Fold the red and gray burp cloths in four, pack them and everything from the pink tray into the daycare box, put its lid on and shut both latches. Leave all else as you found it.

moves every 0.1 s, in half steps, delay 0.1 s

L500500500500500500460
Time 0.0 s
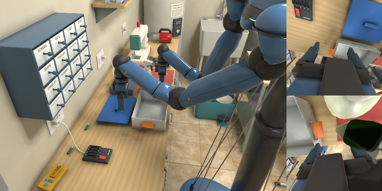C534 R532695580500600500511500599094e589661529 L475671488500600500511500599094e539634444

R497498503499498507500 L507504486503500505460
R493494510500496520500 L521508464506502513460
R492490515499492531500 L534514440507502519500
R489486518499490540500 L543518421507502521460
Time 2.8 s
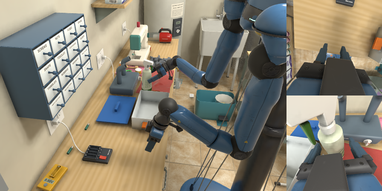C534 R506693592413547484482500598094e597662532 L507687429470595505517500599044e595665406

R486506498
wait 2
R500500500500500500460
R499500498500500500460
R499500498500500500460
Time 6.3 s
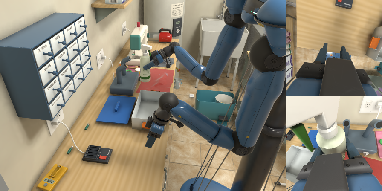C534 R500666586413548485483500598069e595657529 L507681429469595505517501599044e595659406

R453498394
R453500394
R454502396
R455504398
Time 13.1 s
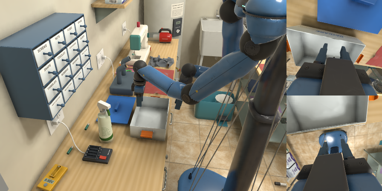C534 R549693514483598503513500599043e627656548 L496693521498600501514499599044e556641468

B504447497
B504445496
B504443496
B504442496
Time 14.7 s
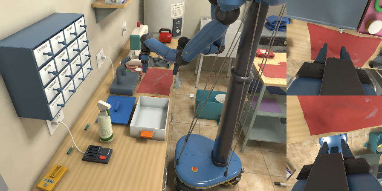C534 R557693614483598503517500598043e637656644 L504693623498600501518500598044e562641567

B502470499
B502475499
B501481498
B501487499
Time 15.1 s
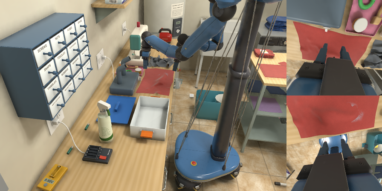C534 R559693628483598503518500598043e638656658 L506693638498600501518500598044e563641581

B501493500
hold
hold
hold
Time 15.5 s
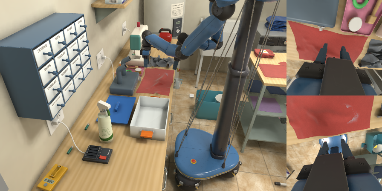C534 R559693632483598503518500598043e639656662 L506693642498600500518500598044e563641584

hold
hold
R495528503 L498528501
R487558501500498500500 L497558497500498500500
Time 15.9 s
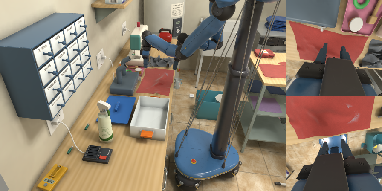C534 R559693631483598504518500598043e639656662 L506693641498600501518499598044e563641584

R483582501 L492584493500496500500
R482594499500496500500 L490596492
R485584500 L493584494500498500500
R492564502 L498564496
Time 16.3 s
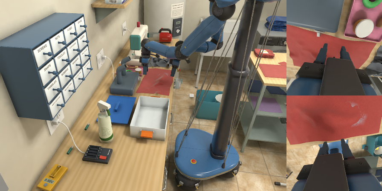C534 R555710631483599503516499599043e639657661 L504710640498600500517500599044e562641585

R498540501498500501500 L500540500
R500520500 L500520500
R502508499 L500506500
hold
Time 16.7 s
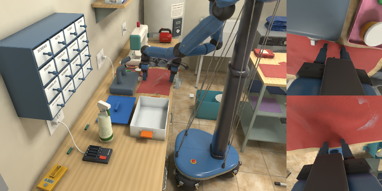C534 R554719632483599503516500599043e638657660 L504720640498600500516500599044e560639586

L500500500
hold
R500500500
R499502498 L499502498
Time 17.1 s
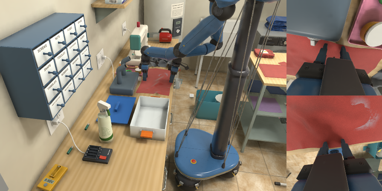C534 R554720631483598503516500599043e638657660 L504721640498600500516500599044e560639586

hold
R499502498 L501502497
hold
hold
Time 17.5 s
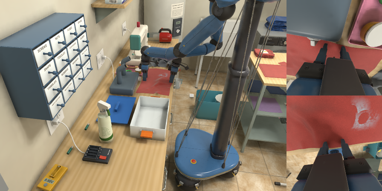C534 R554720631483598503516500599043e638657660 L504721639498600501516500599044e560639586

hold
R500504500500500500490 L501504497497500499490
R499504498500500500490 L501504497497500499490
R499504498500500500490 L501504497500500500490
hold
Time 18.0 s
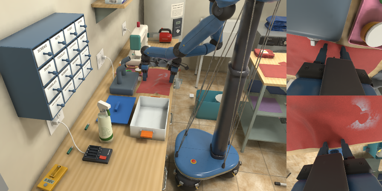C534 R554720631483598503516500599043e637657660 L504721639498600500516500599044e560638586

R500504500500500500490 L500504496499500498490
R500504500500500500490 L499504498499500498490
R501504502500500500490 L499504498498500501490
R501504502500500500490 L499504498498500501490
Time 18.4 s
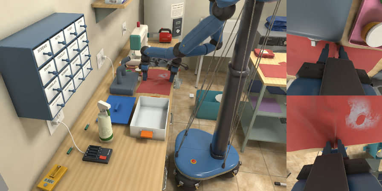C534 R554720631483598503516500599020e637657660 L504721639499600500516500599031e560638586

R501504502500500500490 L502504499500500500490
R500504500500500500493 L502504499500500500490
R500504500500500500495 L501504497500500500493
L501504497499500498493
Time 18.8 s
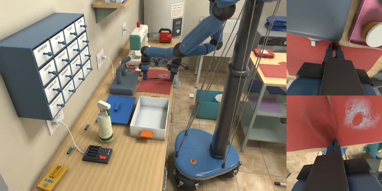C534 R554720631482598503516500599003e638657660 L504721639498600500516500599015e560639586

L500504500499500498493
L500504500
hold
L501504497498500501495
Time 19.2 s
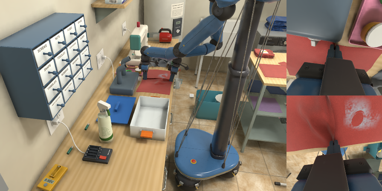C534 R554720631482598503516500599003e638657660 L504721639499600500516500599006e560638586

R502506504501500497500 L502506499
hold
R502506504 L500506500500500500500
hold
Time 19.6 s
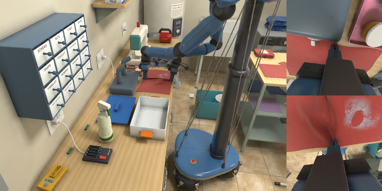C534 R554720631483599503516500599003e637657660 L504721639498600500516500599003e560638586

hold
hold
hold
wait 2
R498478505501498502500 L497476499500498504500
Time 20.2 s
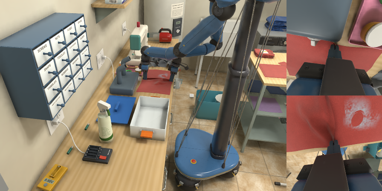C534 R554720631483599503516500599003e637657660 L504721639498600500516500599003e560638586

R493448508503496505500 L492446497502494508500
R486420509502492508500 L489418496503492512500
R486406513502488510500 L487404491504488514500
R488402521508474512500 L487398482506474513500
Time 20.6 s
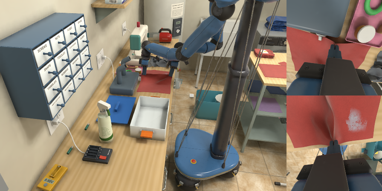C534 R552707633479598502511500599003e639657660 L502707639491600502511499599003e564643583

R487402530511460515500 L487398473509460514500
R483404543514452516500 L489404463510452513500
R478410552513450514500 L491412458512450512500
R472426553515450513500 L493426457514450511500
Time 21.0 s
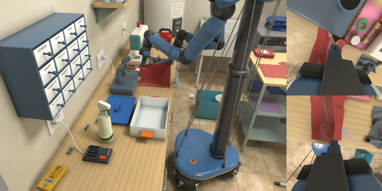C534 R549685641467594502481492598003e641656659 L500685632480598505481491598003e568647577

R462440551516450510500 L496440458515448508500
R452450549519452507500 L494450463518448505500
R444458546520452504500 L491458467519450502500
R433466542521450503500 L489466472521452501500
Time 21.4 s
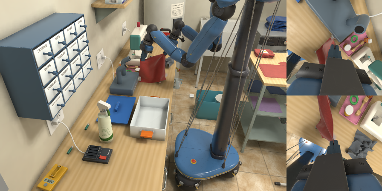C534 R540673652461592499447478582003e634658653 L499672623472596508447478582003e571650572

R426472541521450503500 L489472476521452501500
R423478538521452503500 L493478479521450501500
R419486535521452503500 L495486485521452501500
R417492530521452501500 L495494489522452501500
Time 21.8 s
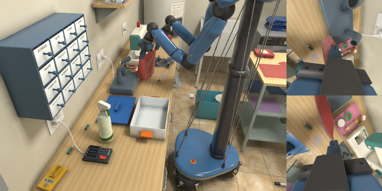C534 R525667660459591498424467556003e615659653 L497667618468594511424467556003e571651569

R415496526521454501500 L496498491522454501500
R430500519519462502500 L497498495519464502500
R449500513514474502500 L497500497514474502500
R474498505508488503500 L499500498507486501500
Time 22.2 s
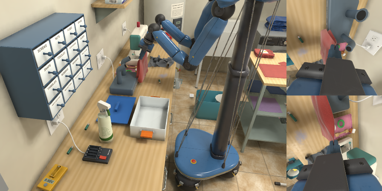C534 R506667666459591498410461520003e598656656 L496666617462591515411460520003e574652567

R494498501503496501500
hold
hold
hold
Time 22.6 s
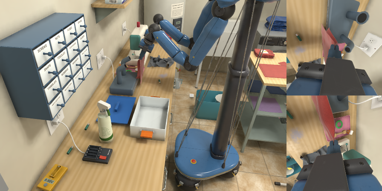C534 R504666666459591498410460515003e595655657 L496666616461591515410459516003e574652566

hold
hold
hold
R515516495 L513516500501500497500
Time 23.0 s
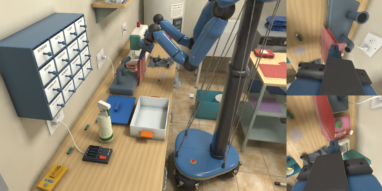C534 R504666666459591498410460516003e595655657 L495666616461591515410459516003e574652566

R530534493 L530534497
R542548491 L543546493
R552558489499500498500 L553556491501500497500
R560564487 L559564490
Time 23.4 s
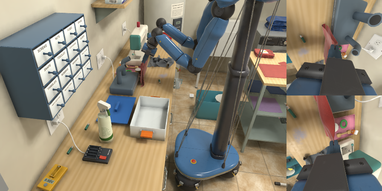C534 R509673665459591498410460516003e603657655 L501673616463591516410460516003e580655563

R562566487499500498500 L563566488501500497500
R565568488500500496500 L565568488498500496500
R567572489 L567572489498500496500
R569572488499500498500 L569572488500500496500
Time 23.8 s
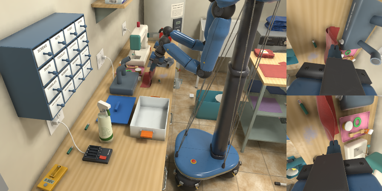C534 R525690662462592498409462516003e621659653 L516690613465592515409463516003e592658554

R569570488499500498500 L571570487
R567566489498500496500 L569564488501500497500
R565560488 L566560489
R559554490501500497500 L558554491500500496500
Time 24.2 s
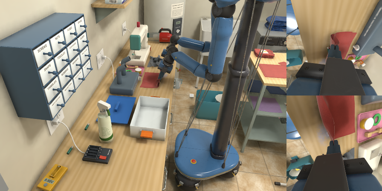C534 R540705659463593497408464516003e639657650 L532705610467593515408465516003e604659544

R553548491501500497500 L553546491
R545538492 L547538492
R540532492 L540532492
R532522494 L531522495
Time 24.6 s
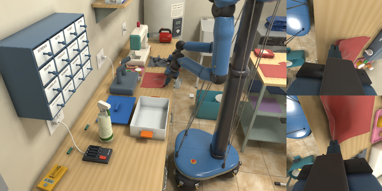C534 R551715657464593498408465516003e650653649 L543715609468594515407466516003e609658536

R521512497500500500537 L521514497500500500538
R508506498 L510506498
R502502499 L504502498
hold
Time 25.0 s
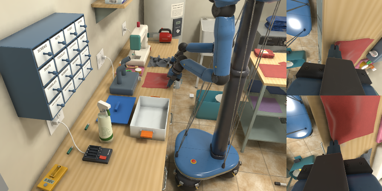C534 R555718657464593498408465516003e655652649 L547717608468594515407466516003e610657533

hold
hold
hold
hold
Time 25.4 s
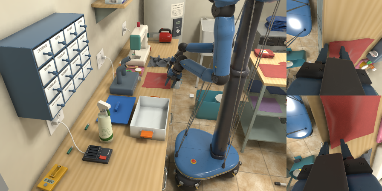C534 R555718656465593498408465516040e655652649 L547718608468594515407466516041e611657533

hold
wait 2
R508470498498500496504 L506472499498500496504
R514442498496504491500 L511444499497502493500
R514442498492520488500 L496442502491520491500
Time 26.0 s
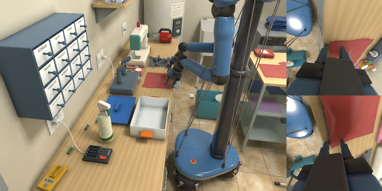C534 R556715656466594497407466516040e655652648 L548715608469594515407467516041e611657533

R513454499486540489500 L471454505486540489500
R513464494482552491500 L439466515482552489500
R512472488481558491500 L411474528481558491500
R511482477481562491500 L399480540481562491500
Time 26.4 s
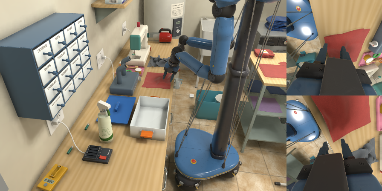C534 R559704655472596496413476543044e655652649 L542705609480597512413477543045e605659542

R509488467481562491500 L399484549482564491500
R505492463483562492500 L413490554485564492500
R500496458486564493500 L429496555487564495500
R494500454489564496500 L442498556489564496500
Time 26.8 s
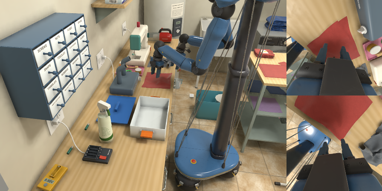C534 R561701649476597495442490581044e655652654 L520701620492599506442490581045e584656563

R488502450492564497500 L452500558493564494500
R481502449492566497500 L459502559496564495500
R475504452491564495500 L465502558496562495500
R477504460494552496500 L476504549496550495500
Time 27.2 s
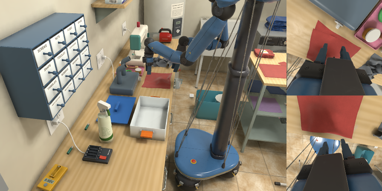C534 R559701638477597501488496599044e648654662 L509702632498600502488498599045e569647577

R482504471495536498500 L487504535497536499500
R491502485497518499500 L497500517500520500500
hold
L502498499500500500500
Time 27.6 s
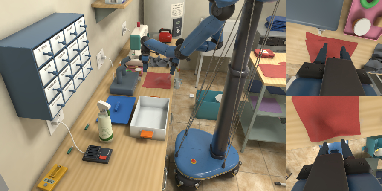C534 R554703632480598504517500599044e639656661 L505703640500600500517500599045e562641585

R502498499498500501500
hold
R496504502 L497504499
R491520504500498500500 L497522497500498500500
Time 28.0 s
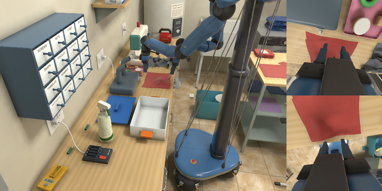C534 R555702632479598503517500598044e639656661 L505702640500600500517500599045e562641585

R485538505500496500500 L494542496500494500500
R478556506500494500500 L493558494501492502500
R477564506500492500500 L492566493501492502500
R485554505 L493556494
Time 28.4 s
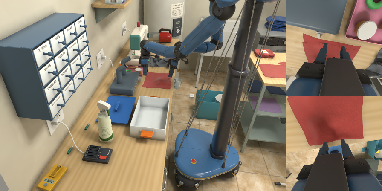C534 R551710633480598503515500599044e638657660 L504711639500600500513500599045e561640585

R494536501 L497536499
R498522501 L500520500
R500512500 L501512502
R502504499
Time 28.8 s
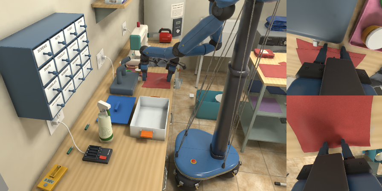C534 R549720633480598502513500599044e636657659 L503720639500600500512500599045e559638587

L502504499
hold
hold
hold
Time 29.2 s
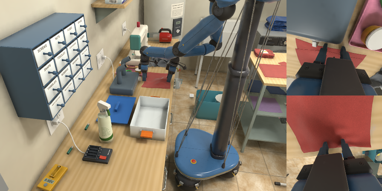C534 R549720633479598502513500599044e636657659 L503721639500600500512500599045e559637587

R502504499500498500490 L503504497500500500490
R502504499500498500490 L503506497501500497490
R502502499500500500490 L503506497501500497490
R500502500500500500490 L504506498500500500490
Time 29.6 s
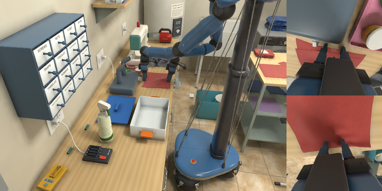C534 R549720633479598502512500599037e636657659 L503721639500600500512500599037e559637587

R500504500499500498490 L504506498500500500490
R500502500499500498490 L502506499500502500490
R500502500500500500490 L502506499499500498490
R500502500500500500490 L502506499500500500492
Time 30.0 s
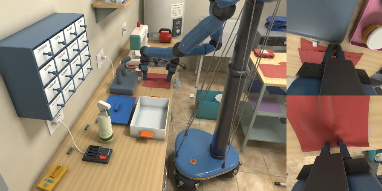C534 R549720633480598502512500599027e636657659 L504721639500600500512500599017e559638586

R500502500500500500490 L502506499500500500493
R500502500500500500490
R500502500500500500490 L502506499500500500495
R500502500500500500491
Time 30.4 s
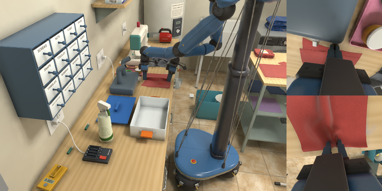C534 R549720633479598503512500599019e636657659 L504721639500600500512500599006e559638587

R501502502499500498493
R501504502499500498493
R500504500500500500493
R500502500500500500495
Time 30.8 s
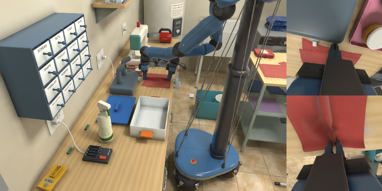C534 R549720633480598503512500599009e636657659 L504721639500600500512500599002e559638586

hold
hold
R493474503499496503500 L494474496501496506500
R486444509500490504500 L488442492502490514500
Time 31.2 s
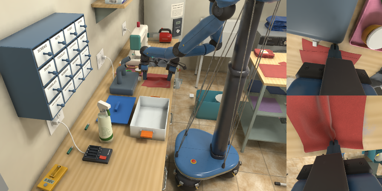C534 R549720633479598503511500599003e636657659 L504721639500600500512500599002e559638586

R484426514506478508490 L486422484505478520500
R485422520510466513500 L487416473507466521500
R484426527511456515500 L489422457510454517500
R482434533514450516500 L493434446514448516500
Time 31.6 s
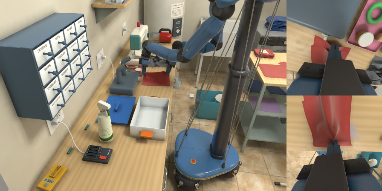C534 R546705636473596502495497600003e638657658 L501705635486599503496496600002e567646579

R475448536516448515500 L496448444515446513500
R466460536517446512500 L499458445516446510500
R456470534519446509500 L500470447518446505500
R447478533520448506500 L500478453521446503500
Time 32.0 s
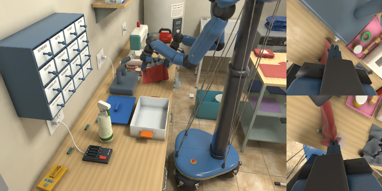C534 R541693644463593499457484589003e640657655 L500693624474596507459483589002e575652569

R439484530522448505500 L502482457521446503500
R437482525522446505500 L504482461521446501500
R442478514521450503500 L507480464521450501500
R449472499519454502500 L509474463520456500500
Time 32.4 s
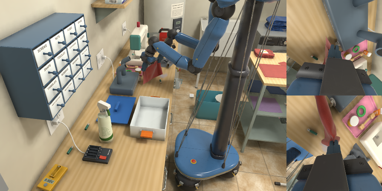C534 R527689651460591497427470561003e628659653 L500689614469594511427469561002e580655562

R452462474514462502500 L504462447517464499500
R451452448512470501500 L501452427517472499500
R452444421509472500500 L496444405516476497500
R454438405509474500500 L492440393514478498500
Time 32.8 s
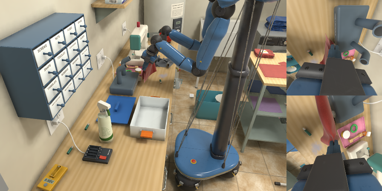C534 R516681646459591496413463534003e613659652 L502680602466593515413463533002e585657556

R465446410507480501500 L491448405511482499500
R478458433504484500500 L493460428506486499500
R490478465 L496478462502492499500
L498492492
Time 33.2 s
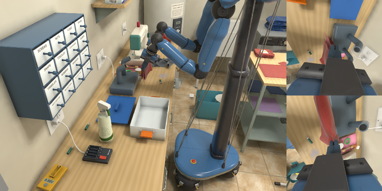C534 R508669627460591495409461517003e599656647 L500669582464592519409461517002e586657551

L502498504500500500500
hold
hold
hold
